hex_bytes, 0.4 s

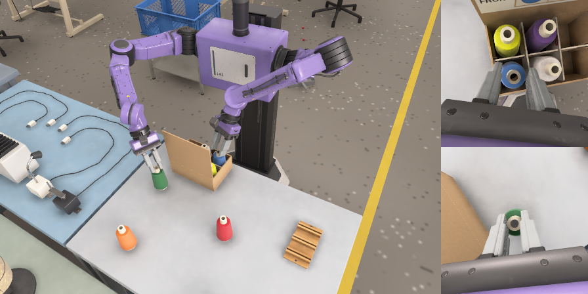R -281 890 769, 27 88 -40, -83 0 -56, 21. L -55 885 840, -34 90 -29, -63 1 78, 38. Base. Camera 1007, -4 72 69, 100 5 0

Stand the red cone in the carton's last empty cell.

7A382F43C75A80293BFEF95E58463883682B75D725800800800
